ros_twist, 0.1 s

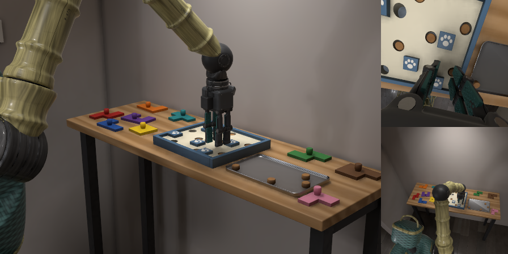R 672 -319 64, 1 0 -100, -20 -98 0, 32. Base. Camera -530 -1276 597, 71 63 -31, 66 -75 -1

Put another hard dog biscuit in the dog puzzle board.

twist: {linear: {x: -0.083, y: -0.196, z: -0.003}, angular: {x: 0.00, y: 0.00, z: 0.00}}
gripper: {position: 0.032}
cmd_vel: {linear: {x: 0.000, y: 0.000}, angular: {z: 0.00}}
